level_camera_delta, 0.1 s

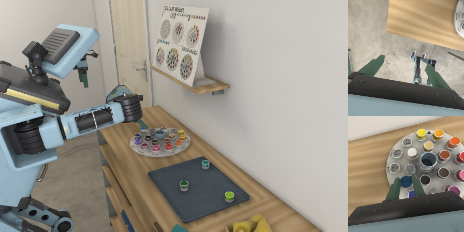R -175 641 1418, 52 81 27, 47 -1 -88, 31. L -494 453 1580, 0 100 0, 44 0 -90, 110. Base. Camera 717, -1 39 92, 100 4 0

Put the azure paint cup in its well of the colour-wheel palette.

R492513525501499499469 L500500500
